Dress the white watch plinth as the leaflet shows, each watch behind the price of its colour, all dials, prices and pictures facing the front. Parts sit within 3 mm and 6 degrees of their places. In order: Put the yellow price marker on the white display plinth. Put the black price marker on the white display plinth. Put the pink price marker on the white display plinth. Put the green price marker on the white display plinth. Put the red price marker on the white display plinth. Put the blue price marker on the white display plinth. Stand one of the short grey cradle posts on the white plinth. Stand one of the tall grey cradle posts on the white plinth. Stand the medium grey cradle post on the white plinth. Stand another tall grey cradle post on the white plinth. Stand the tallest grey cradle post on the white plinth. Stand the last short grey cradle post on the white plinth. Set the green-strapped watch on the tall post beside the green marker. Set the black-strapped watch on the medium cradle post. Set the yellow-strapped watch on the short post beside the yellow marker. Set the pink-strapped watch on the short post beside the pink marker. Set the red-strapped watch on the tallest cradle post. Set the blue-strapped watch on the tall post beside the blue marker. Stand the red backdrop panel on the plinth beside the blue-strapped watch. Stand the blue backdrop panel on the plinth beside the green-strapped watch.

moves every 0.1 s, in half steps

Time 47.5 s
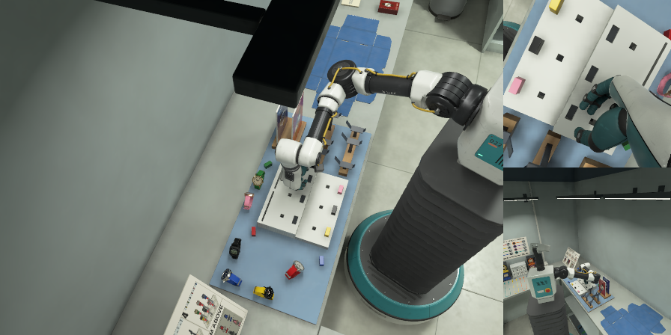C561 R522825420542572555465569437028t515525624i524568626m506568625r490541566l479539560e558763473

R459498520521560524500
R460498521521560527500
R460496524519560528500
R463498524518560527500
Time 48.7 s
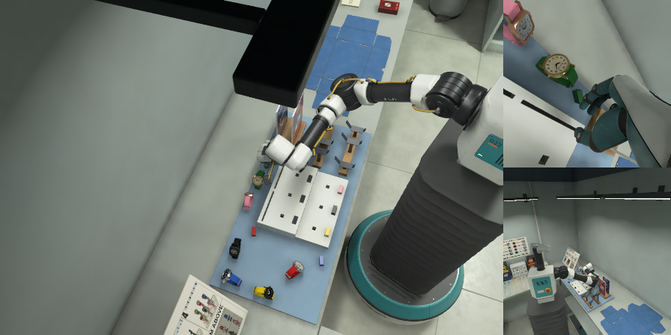C561 R499828435543588519417531546028t515525624i524568626m506568625r490541566l479539560e561775467

R475512529510556536500
R477514528510554536500
R480516525509550535500
R486516517505536525500
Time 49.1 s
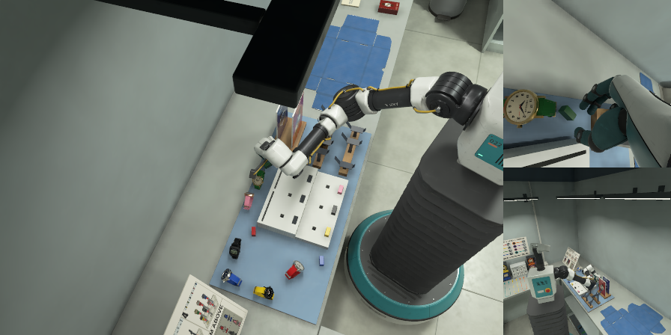C561 R493832441526596512437507578028t515525624i524568626m506568625r490541566l479539560e564782462

R492514509505520515500
R498508501502508506500
R502502499
hold
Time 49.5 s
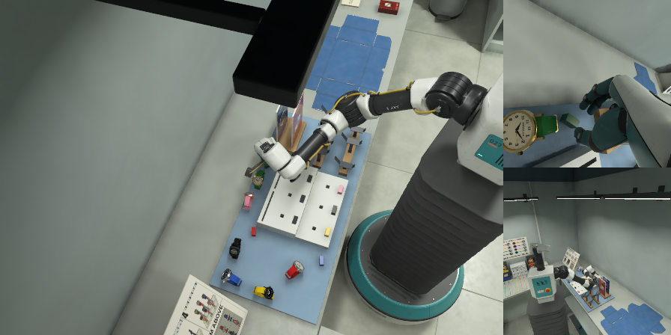C561 R491835442518598511448500586028t515525624i524568626m506568625r490541566l479539560e565785459

hold
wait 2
R503510500
R503526500500498500500
R503532500
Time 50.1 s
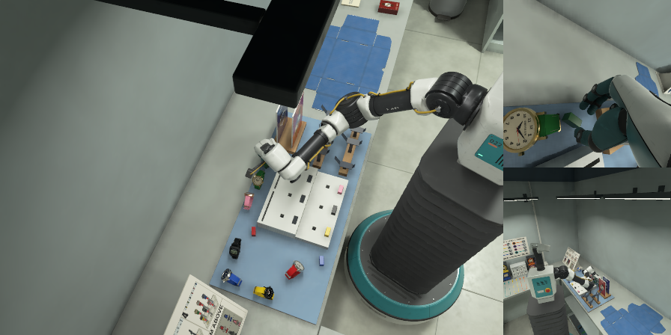C561 R491838443518598511448500585028t515525624i524568626m506568625r490541566l479539560e566787458

R502526499
R502518499
R502508499
R502502499
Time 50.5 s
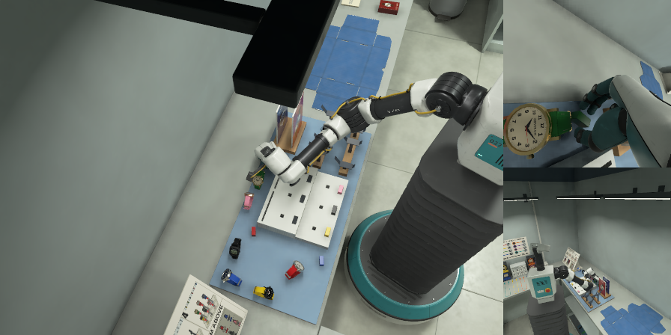C561 R491843443518598511447500585028t515525624i524568626m506568625r490541566l479539560e567789456

hold
hold
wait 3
R503494500
hold
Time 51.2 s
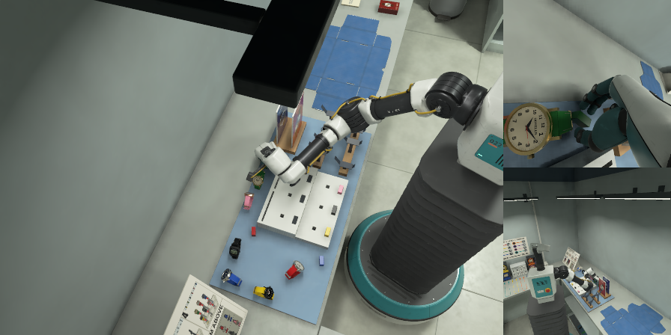C561 R491843443518598511447500585028t515525624i524568626m506568625r490541566l479539560e567789456

hold
hold
Rt500505500i500494500m500495500
hold
Ri500494500m500495500
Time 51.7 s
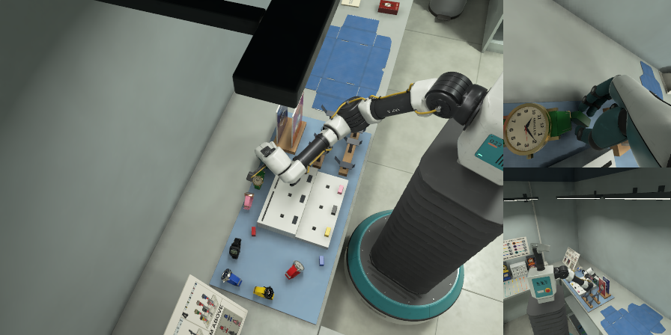C561 R491843443518598511447500585019t515529624i524563626m506564625r490541566l479539560e567789456

Rt500504500i500494500m500495500
Rt500503500i500494500m500495500
Rt500504500i500494499m500495500
Rt500502500i500493499m500495500
